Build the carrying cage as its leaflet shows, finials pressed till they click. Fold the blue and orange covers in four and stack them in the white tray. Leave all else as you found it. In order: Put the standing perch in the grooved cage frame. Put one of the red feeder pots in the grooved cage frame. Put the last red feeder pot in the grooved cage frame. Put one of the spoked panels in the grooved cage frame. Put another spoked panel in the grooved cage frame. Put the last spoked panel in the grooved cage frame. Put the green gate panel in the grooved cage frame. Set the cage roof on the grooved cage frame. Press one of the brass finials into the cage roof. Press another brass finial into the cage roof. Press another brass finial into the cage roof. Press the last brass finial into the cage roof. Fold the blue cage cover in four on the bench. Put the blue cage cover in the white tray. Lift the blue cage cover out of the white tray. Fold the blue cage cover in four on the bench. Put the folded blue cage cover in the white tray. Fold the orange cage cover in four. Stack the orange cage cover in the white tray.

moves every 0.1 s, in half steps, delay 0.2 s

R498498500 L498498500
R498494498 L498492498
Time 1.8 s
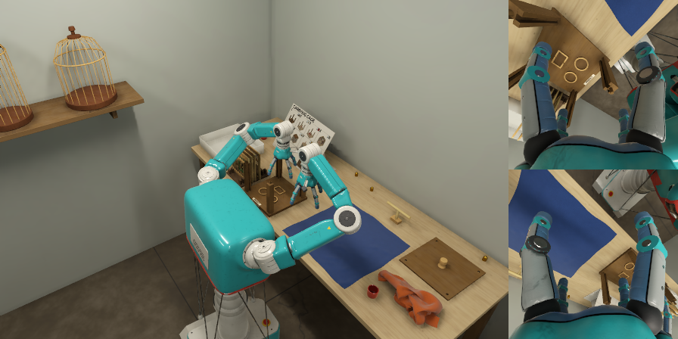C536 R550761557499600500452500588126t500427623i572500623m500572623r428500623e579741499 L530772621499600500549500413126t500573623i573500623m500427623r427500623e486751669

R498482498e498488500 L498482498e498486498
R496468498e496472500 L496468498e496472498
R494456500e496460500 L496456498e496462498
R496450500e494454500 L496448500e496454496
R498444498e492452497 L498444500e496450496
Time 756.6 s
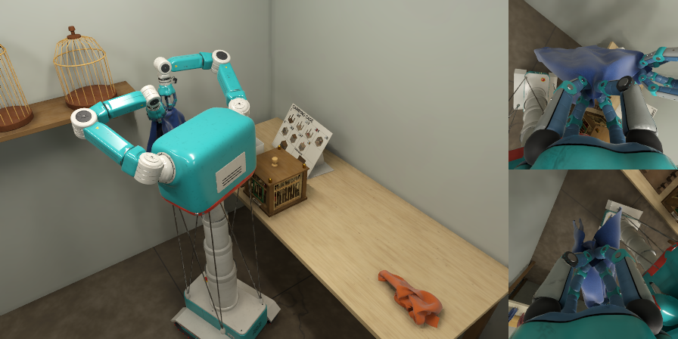C536 R388721688500600500541500409001t500494623i510500623m500509621r489500623e454675719 L382720658492582557459445573004t500509618i509500624m500492625r490500623e333680578

R506496496 B509567473
B506567465
B503565474
B501562486
B502562477
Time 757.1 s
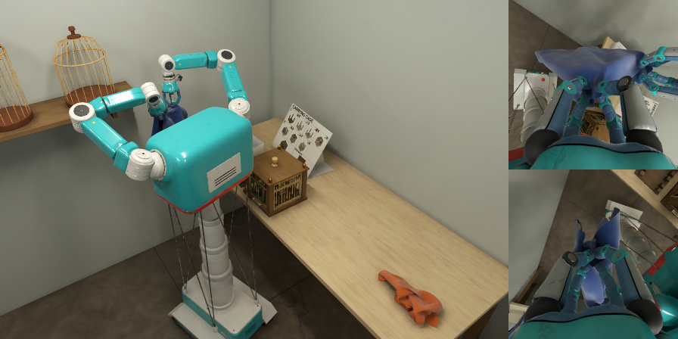C536 R399720694500600500530500405001t500494624i510500623m500509621r489500623e465675718 L389719665498582557469445577004t500509618i509500624m500492625r490500623e329680591

B503561464
B502560454
R506496500 L506498502 B501557452
R502496496 B502555450
B503552446
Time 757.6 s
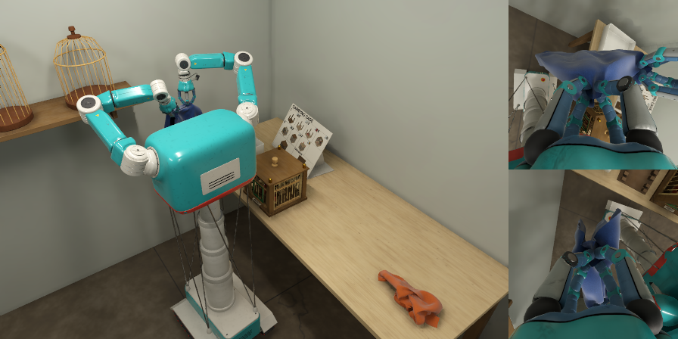C536 R419720697500600500511500401002t500494624i510500623m500509621r489500623e490675707 L404720671509582556484445582004t500509618i509500624m500492625r490500623e332680610

L500498500 B503551438
R502498504500502500500 B502549430
L504496498500502500500 B502547429
B500544434
B499542429
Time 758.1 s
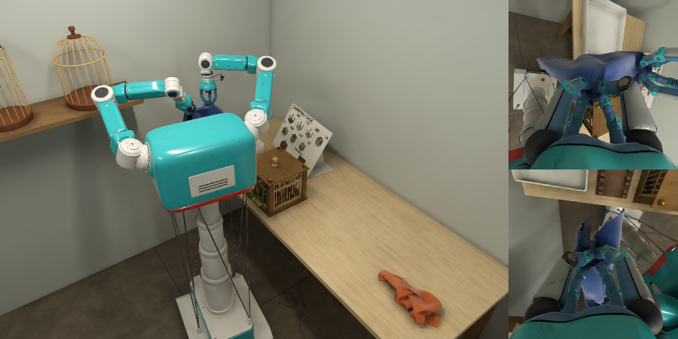C536 R445720696500600500486500401002t500494624i510500623m500509621r489500623e517675688 L424719674523582552505445584004t500509618i509500624m500492625r490500623e339680633

R502498500 B498540429
B496538436
B495534452
B495531472
R494500502 L494498502 B496530477
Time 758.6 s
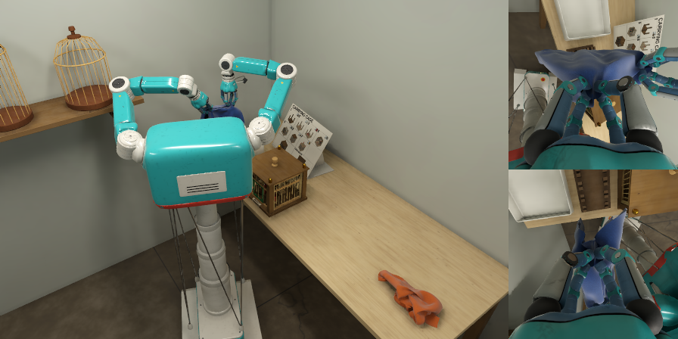C536 R469720690500600500463500407002t500494624i510500623m500509621r489500623e537675665 L444719674535582545525445580004t500509618i509500624m500492625r490500623e351680654

Rr530500477 B496529481
R502498500 B496528488
hold
hold
L496498500
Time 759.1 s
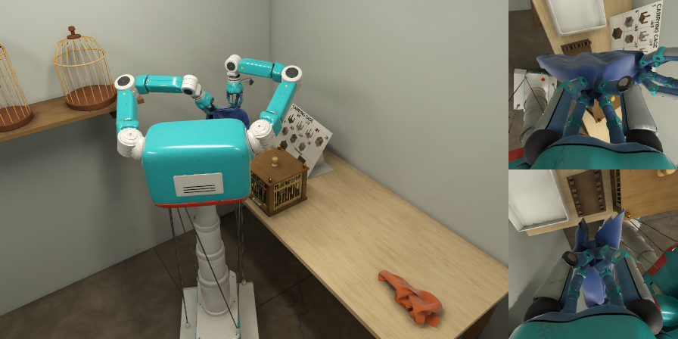C536 R474720687500600500458500409002t500494624i510500623m500509621r489500623e540675659 L447719673537582543529445579004t500509618i509500624m500492625r490500623e354680658

hold
hold
hold
hold
hold
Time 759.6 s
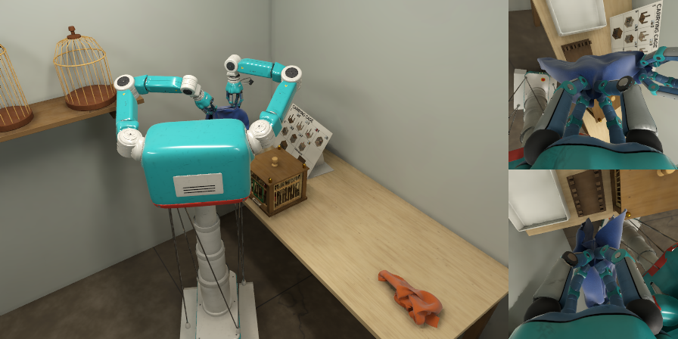C536 R473720688500600500458500409002t500494624i510500623m500509621r489500623e540675659 L447720673538582543529445579004t500509618i509500624m500492625r490500623e354680658

hold
B500500500
hold
hold
hold
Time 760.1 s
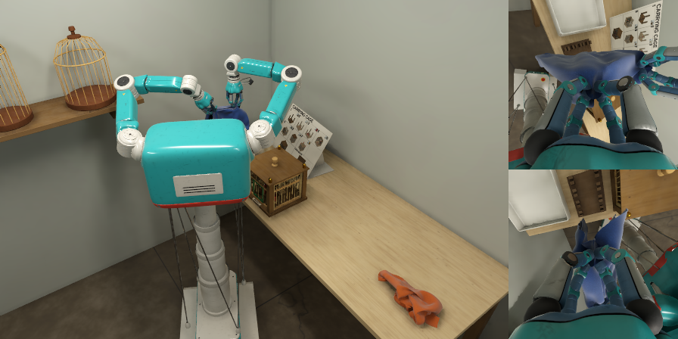C536 R473720688500600500458500409002t500494624i510500623m500509621r489500623e540675660 L447720674538582543529445579004t500509618i509500624m500492625r490500623e354680658

hold
hold
hold
hold
hold
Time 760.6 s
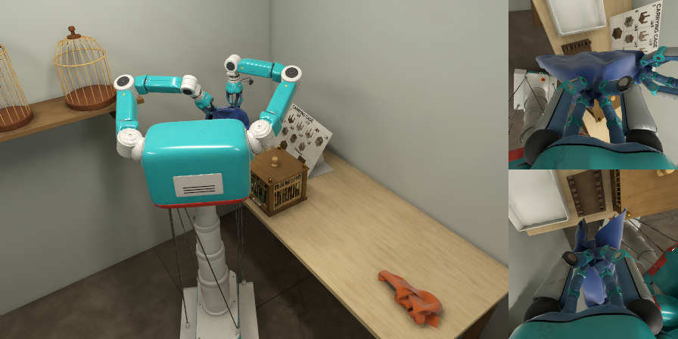C536 R473720688500600500458500409002t500494624i510500623m500509621r489500623e540675659 L447720673538582543529445579004t500509618i509500624m500492625r490500623e354680658

hold
hold
hold
hold
hold
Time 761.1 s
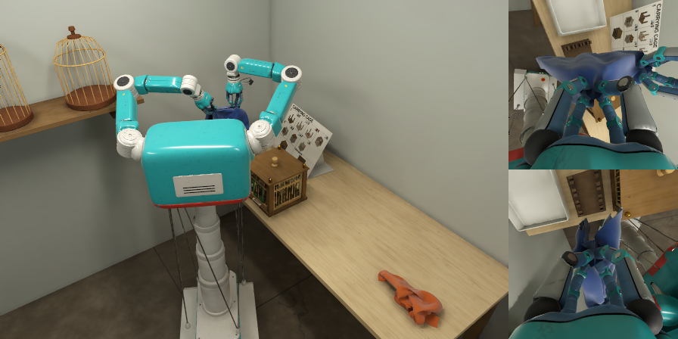C536 R473720688500600500458500409002t500494624i510500623m500509621r489500623e540675659 L447720673538582543529445579004t500509618i509500624m500492625r490500623e354680658

hold
hold
hold
hold
hold
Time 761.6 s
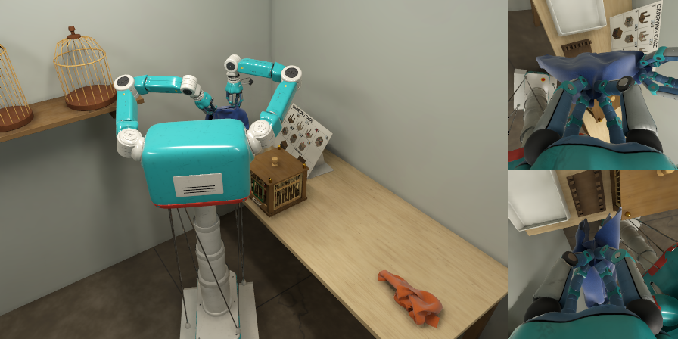C536 R473720688500600500458500409002t500494624i510500623m500509621r489500623e540675659 L447720673538582543529445579004t500509618i509500624m500492625r490500623e354680658

hold
hold
hold
hold
hold
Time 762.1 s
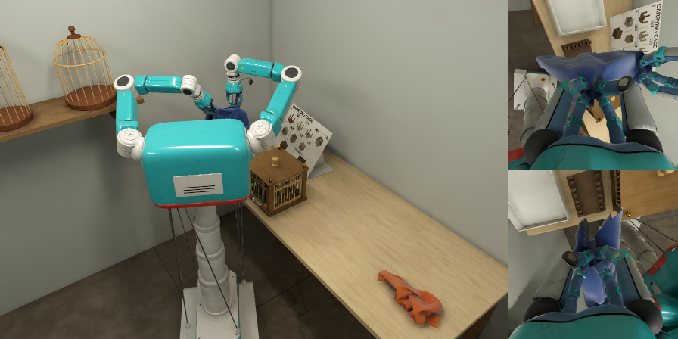C536 R473720688500600500458500409002t500494624i510500623m500509621r489500623e540675659 L447720673538582543529445579004t500509618i509500624m500492625r490500623e354680658

hold
hold
hold
hold
hold
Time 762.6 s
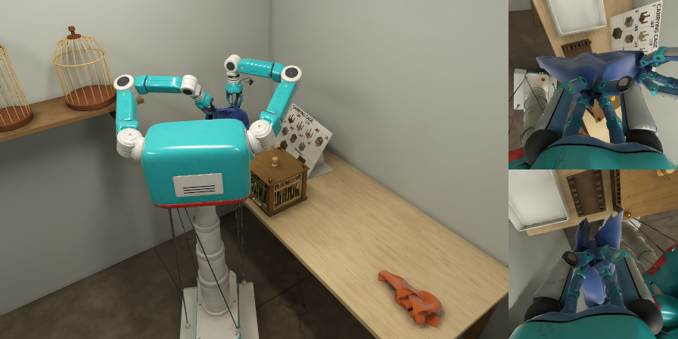C536 R473720688500600500458500409002t500494624i510500623m500509621r489500623e540675659 L447720673538582543529445579004t500509618i509500624m500492625r490500623e354680658

hold
hold
hold
hold
hold
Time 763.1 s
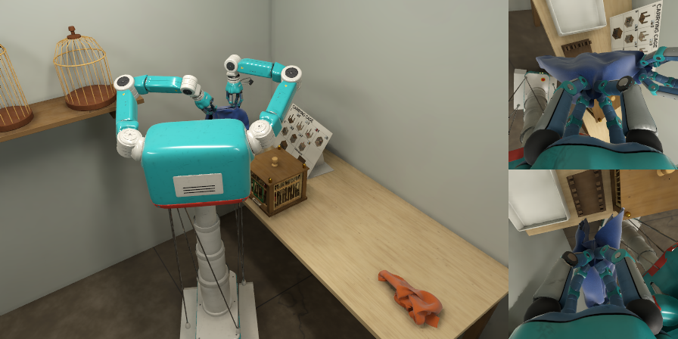C536 R473720688500600500458500409002t500494624i510500623m500509621r489500623e540675659 L447720673538582543529445579004t500509618i509500624m500492625r490500623e354680658

hold
hold
hold
hold
hold
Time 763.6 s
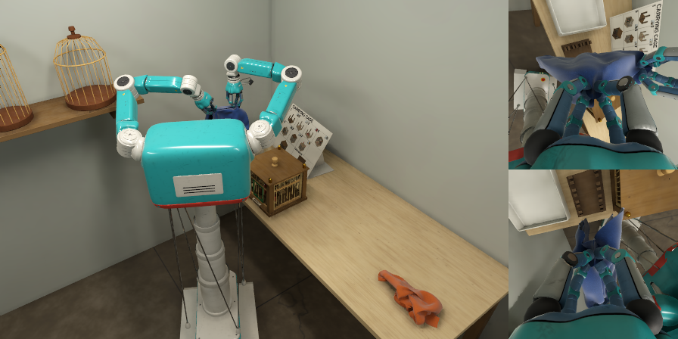C536 R473720688500600500458500409002t500494624i510500623m500509621r489500623e540675659 L447720673538582543529445579004t500509618i509500624m500492625r490500623e354680658

hold
hold
hold
R500500498 L500502498
R500512498e502526506 L500512498e502530506
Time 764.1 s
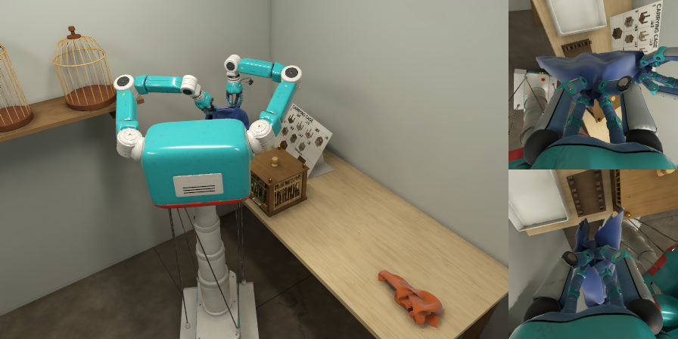C536 R473720688500600500458500409002t500494624i510500623m500509621r489500623e540675659 L447720673538582543529445579004t500509618i509500624m500492625r490500623e354680658

R500528498e501550510 L500528498e503554510
R500544498e501562510 L500544498e503566510
R500550498e501562510 L500548500e501566508
R500548498e501560508 L500546498e501562508
R500538498e500552506 L500540496e502554506
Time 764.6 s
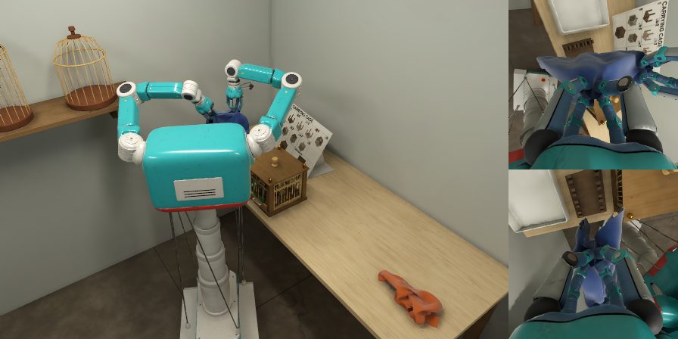C536 R473730688500600500458500409002t500494624i510500623m500509621r489500623e540687662 L447729673538582543529445579004t500509618i509500624m500492625r490500623e355693660

R500534498e500548504 L500534498e502548504
R500538498e500550506 L500538498e502552504
R500538498e500550506 L500538498e502552504
R500538498e500552506 L500536498e504552504
R500530498e498550506 L500530498e504550504
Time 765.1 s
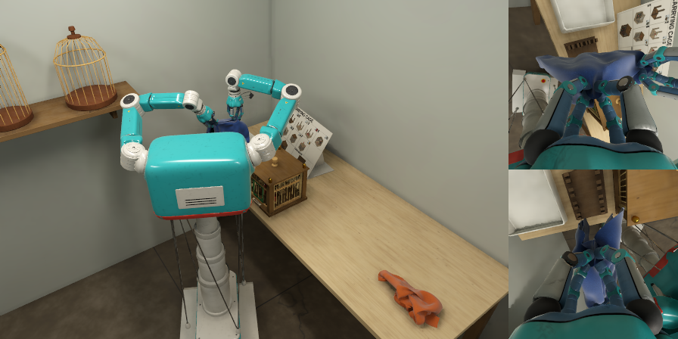C536 R473741688500600500458500409002t500494624i510500623m500509621r489500623e540701663 L447740673538582543529445579004t500509618i509500624m500492625r490500623e355707661

R500516496e498538506 L500518498e504538504
Re498518504 Le502518502
L500496496
hold
hold
